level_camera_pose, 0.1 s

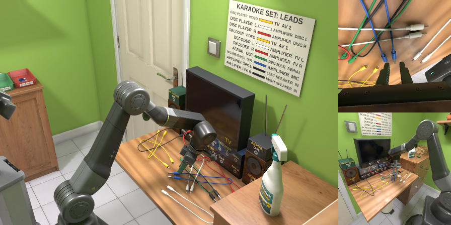R 48 954 1172, -43 90 11, -25 0 -97, 23. Base. Camera 1822, 0 49 87, 100 1 0
R512738543457590511475500403023 B500500500

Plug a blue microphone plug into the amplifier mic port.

R512739543457590511474500403020
